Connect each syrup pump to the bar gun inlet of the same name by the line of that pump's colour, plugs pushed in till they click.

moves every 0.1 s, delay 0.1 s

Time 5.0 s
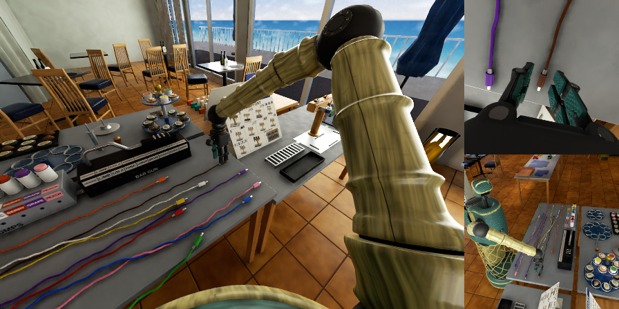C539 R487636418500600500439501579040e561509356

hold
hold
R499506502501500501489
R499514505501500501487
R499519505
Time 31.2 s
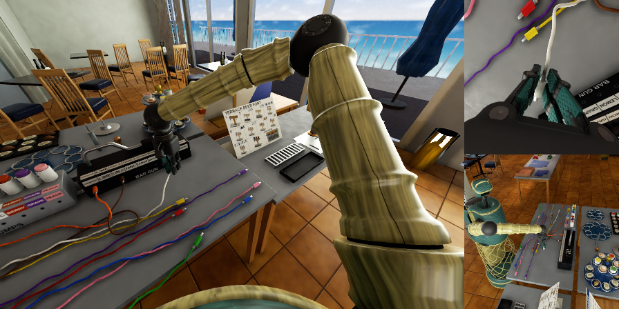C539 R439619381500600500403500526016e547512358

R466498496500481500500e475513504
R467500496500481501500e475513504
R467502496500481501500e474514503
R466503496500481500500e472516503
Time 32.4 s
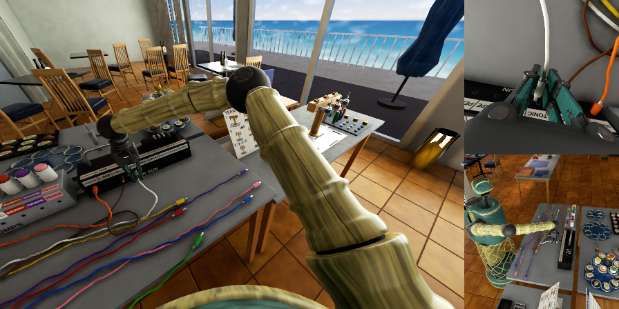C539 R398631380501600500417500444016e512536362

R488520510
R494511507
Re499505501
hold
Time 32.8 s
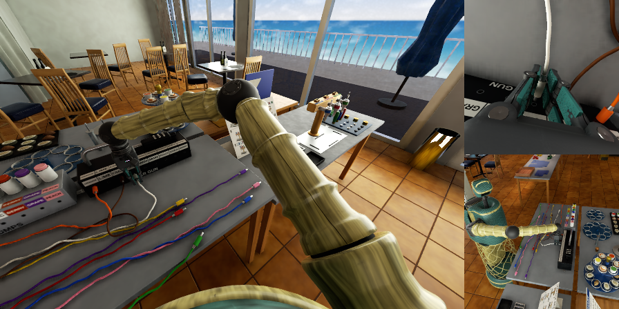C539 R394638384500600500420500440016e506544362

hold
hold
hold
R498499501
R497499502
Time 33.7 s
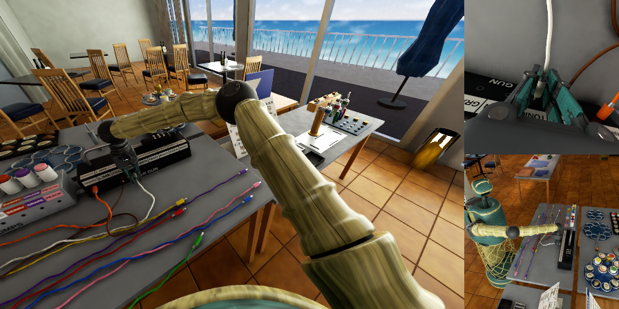C539 R393637385500600500420500440016e504544362

R497500504
R497500503
R497500504
R496500505
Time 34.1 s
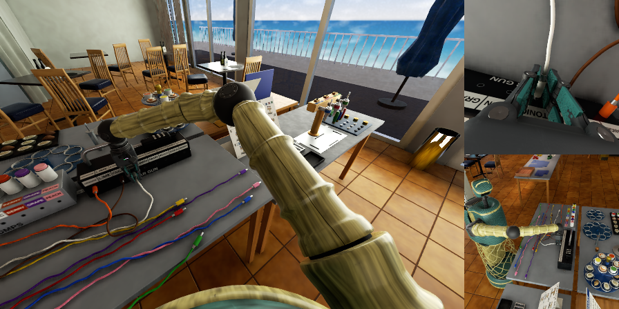C539 R392637387500600500420500440016e503545361

R496500505
R496500505
R495500506
R494500507
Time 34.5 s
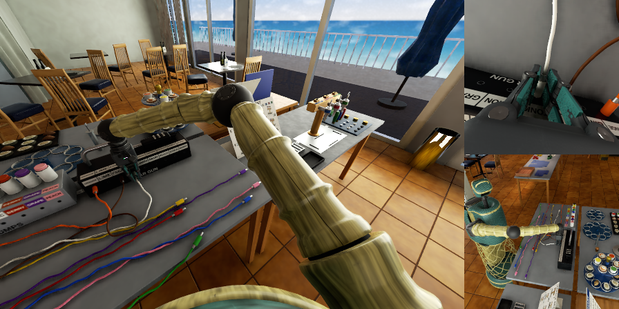C539 R391637388501600499420500440016e501546361

hold
hold
hold
R499500501
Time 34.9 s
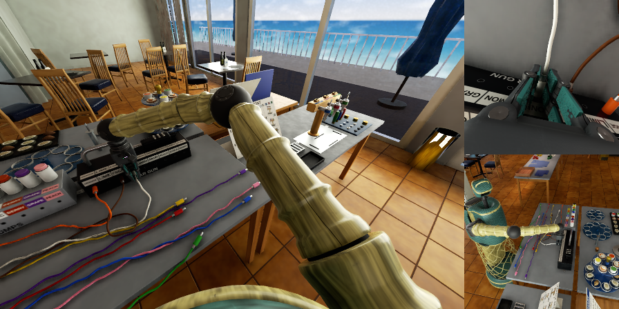C539 R390637389501600499420500440016e501547361

R500500499e505499502
Re504501502
hold
hold
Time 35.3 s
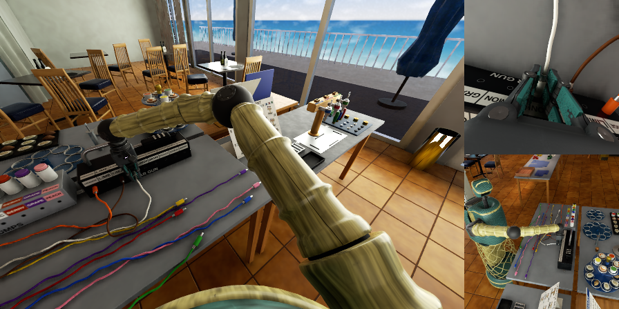C539 R390638388500600500420500440016e502547361

hold
R500500499500500500510
hold
hold
hold
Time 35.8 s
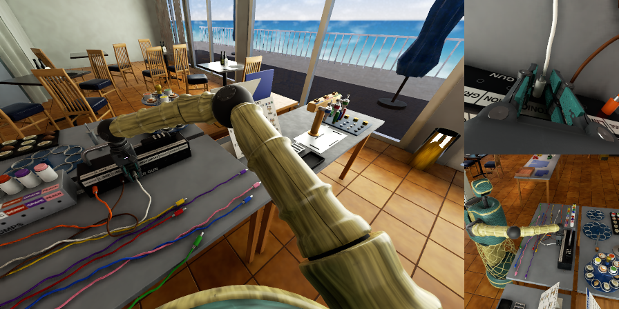C539 R390638388500600500420500440026e502547361

R501498499
R505489494
R510480487500501500500
R520479479500506500500e523475501
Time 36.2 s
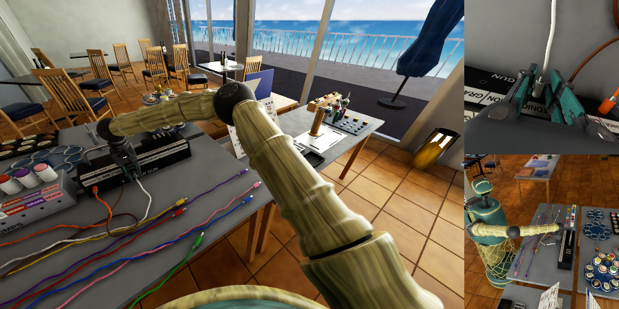C539 R392635386500600500420500440026e503545361

R530484472500511500500e531472502
R537492467500514500500e534471502
R539497465499515500500e533472500
R540500465499516499500e531474498
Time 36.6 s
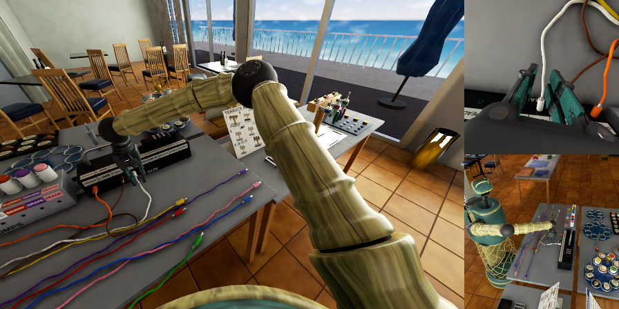C539 R405629374499600501411500455026e515533362

R540501465499516499500e529475496
R540501465499516499500e528475495
R540501465499516499500e526475493
R540500465499516500500e525475492
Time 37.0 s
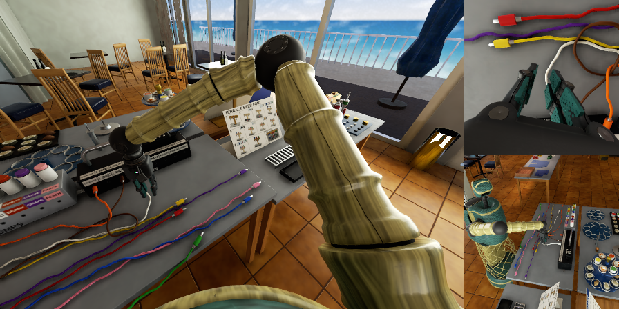C539 R422630358500600501403500477026e528521360

R540500465499515500500e524476491
R540501465499515499500e522476489
R540501465500516499500e520477487
R540500465500516499500e519476486
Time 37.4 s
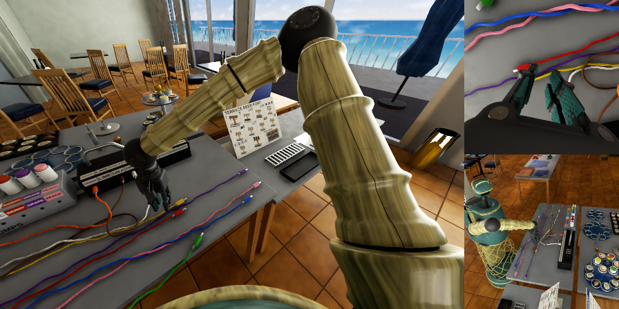C539 R440630343499600500400499501026e539509355

R540500465499516499500e518476485
R540501466499516499500e517477484
R539501466499516500500e516477483
R538503467500515500500e512478483
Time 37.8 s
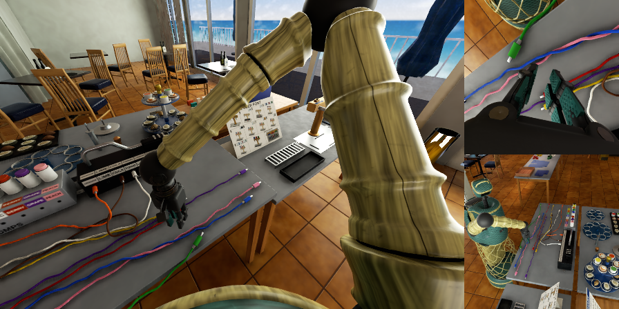C539 R457630327500600500403500525026e547498348

R535507469500514499500e506482485
R525512478499511499500
R514515488499508499500
R506511495
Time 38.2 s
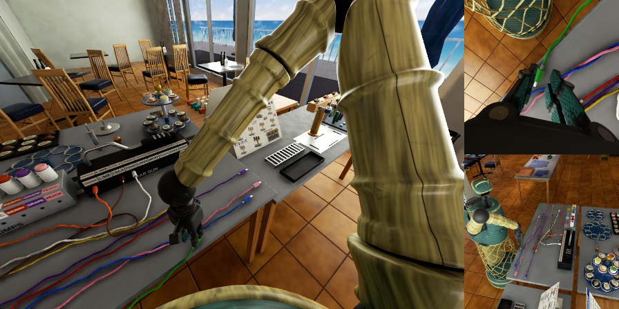C539 R470634316499600500410499543026e550490342

hold
hold
hold
hold
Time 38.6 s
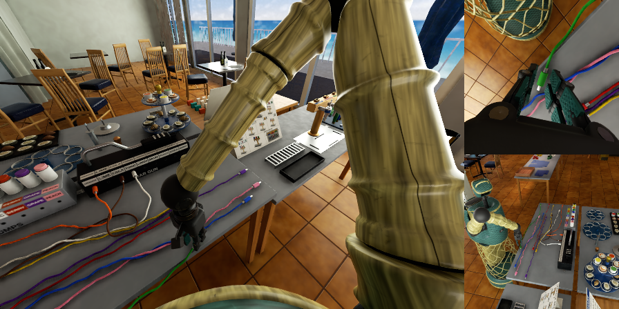C539 R471636315500600500410500545026e547490341

hold
R499500499
R499500500
R499500500
hold
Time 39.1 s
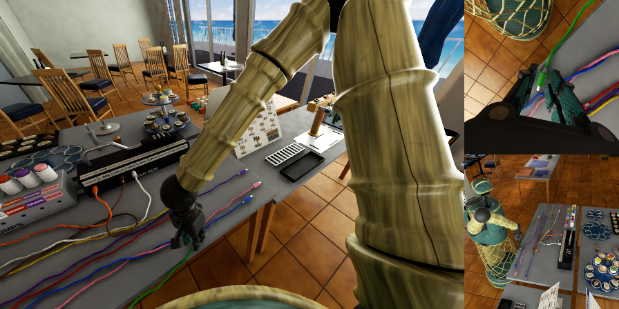C539 R471636315500600500410500545026e547490341

hold
R496504498506502498497
R493508497511503496500
R493511497511502495500e447485474
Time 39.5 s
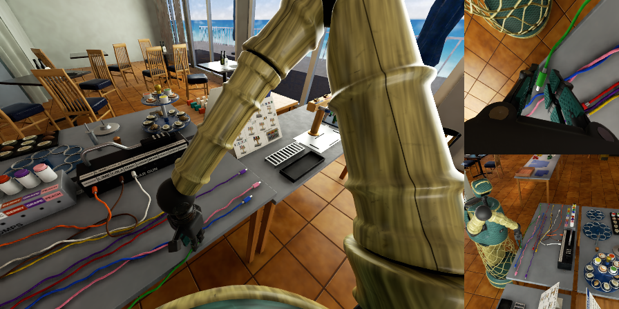C539 R469637314502600505411499546023e542488338

R497513500508502496500e460495484
R501513503
R501511502501500500500
R500508500
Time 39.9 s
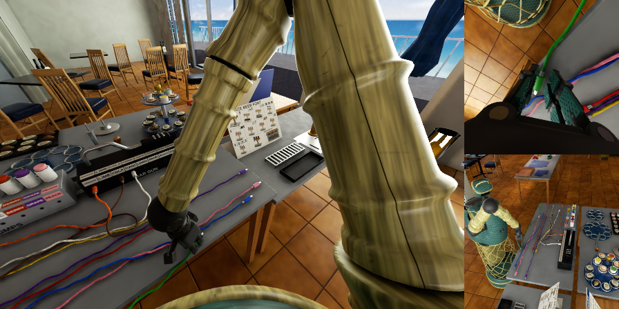C539 R469643315507599514412499548023e524485331

R500505500
hold
hold
R500500499500500500477
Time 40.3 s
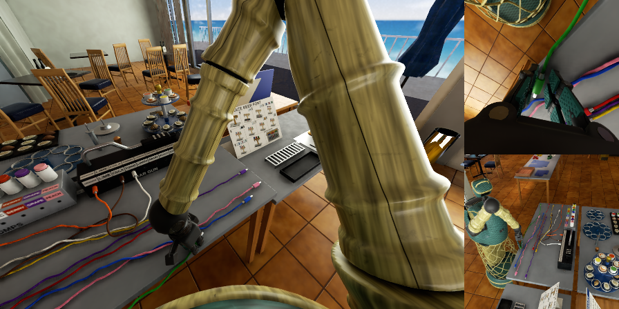C539 R469645315507599515412499548023e522486332

hold
R500500500
hold
hold
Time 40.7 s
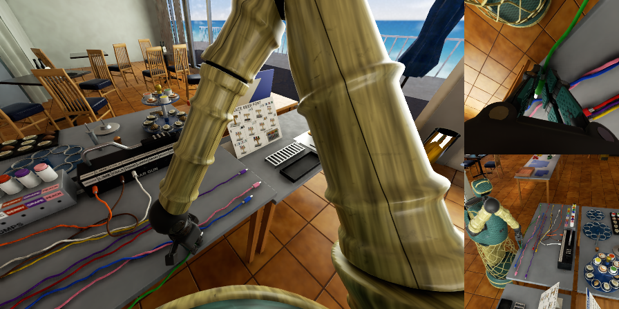C539 R469645315507599515412499548014e522486332

hold
R497488501
R493475503500499500500e522491498
R485466508499494500500e530494503
R476464513498488500500e531500508
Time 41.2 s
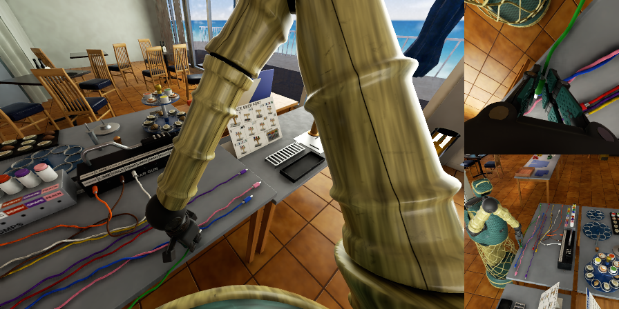C539 R468639316507599515412499547014e527484331

R468466517498485500500e524507513
R462470520498485499500e513512515
R458477522497485499500e501516517
R455484523497485500500e493520518
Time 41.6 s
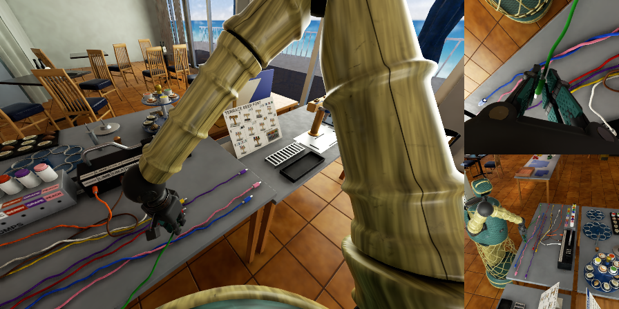C539 R455624323505599513404501529014e537486336

R454491524498484501500e486523519
R453495524498484500500e481525518
R453497524498485500500e478526517
R453499524498485501500e477527516
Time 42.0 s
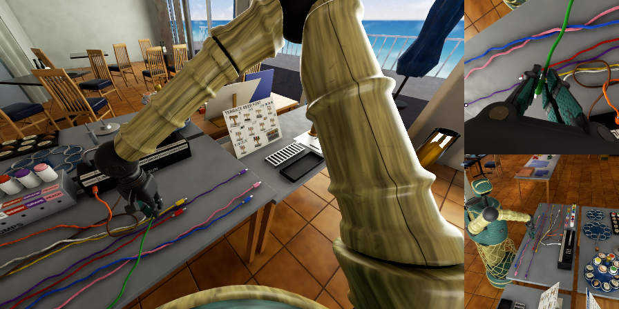C539 R435619333503600509400502505014e531496344

R453500524498485501500e475529515
R453501524499485501500e473529512
R453501524499484501500e471530510
R453502524498484500500e470531509
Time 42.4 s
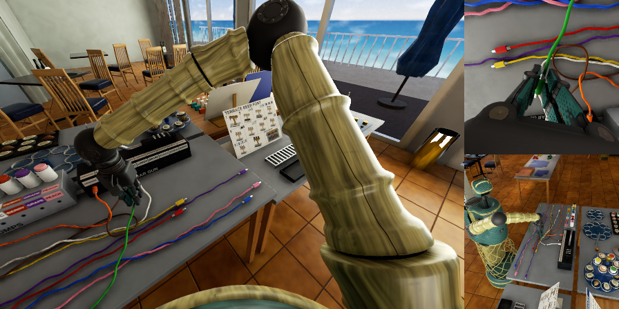C539 R414619344501600506402502482014e520508350

R453504524498485500500e468532507
R453507524498485501500e466533504
R455512523499485501500e466534502
R456516522499485501500e464538501
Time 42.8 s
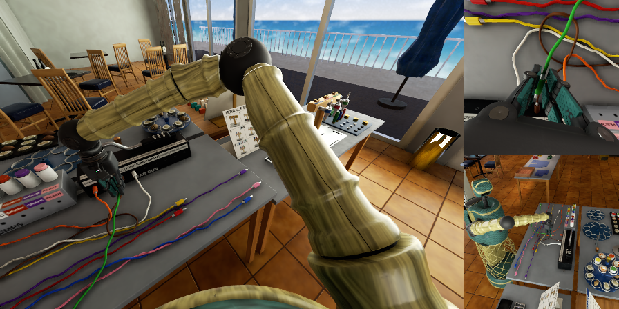C539 R394620355501600502409501460014e507523354

R461522521499486500500e466540500
R467527520499489500500
R477526517500494501500
R486520513
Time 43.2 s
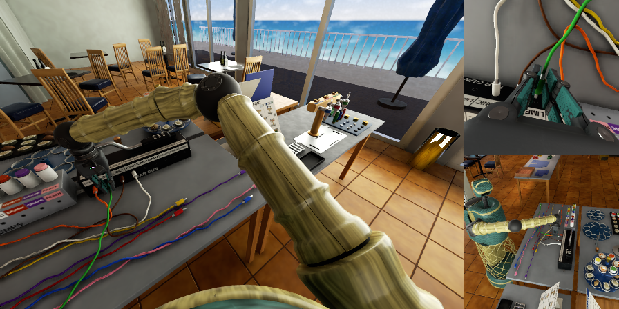C539 R377629365501600499419500442014e492540354

R494511507
hold
R500500500
hold
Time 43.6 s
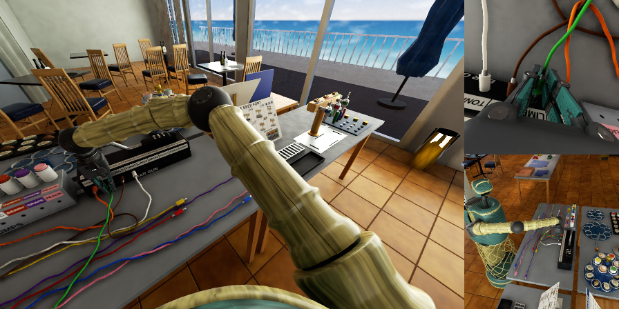C539 R373635368500600500420500440014e488545353

hold
R499501500503500502500
R498502500505500504500
R499501499504500503500
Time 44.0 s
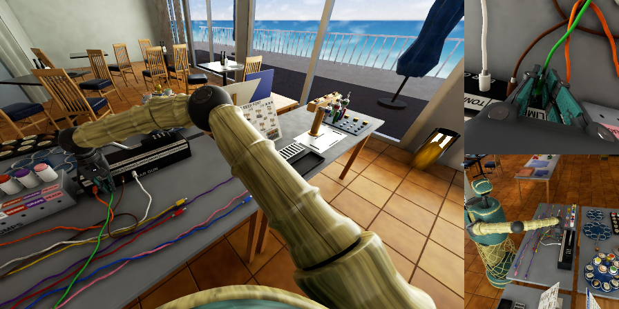C539 R373635368499600502420500441014e488544353

hold
hold
hold
R499499501
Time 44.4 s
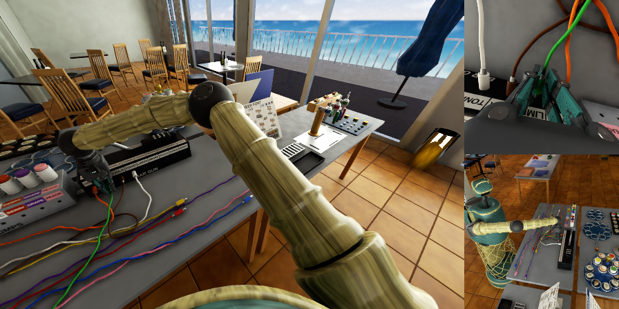C539 R373636368496600505420500441014e489542353

R498499502
R498500503
R498500504
R497500504
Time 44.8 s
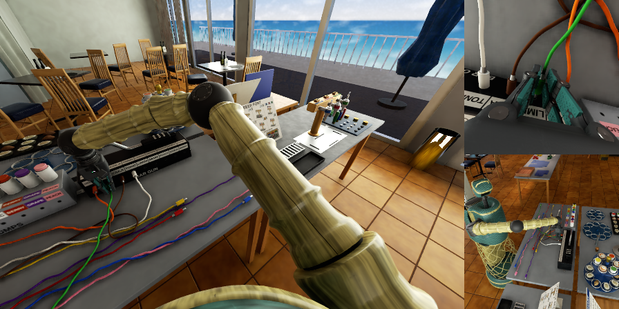C539 R372635369496600505420500440014e488543353

R497500503
R496500503
R496501504500499500500e499507501
hold
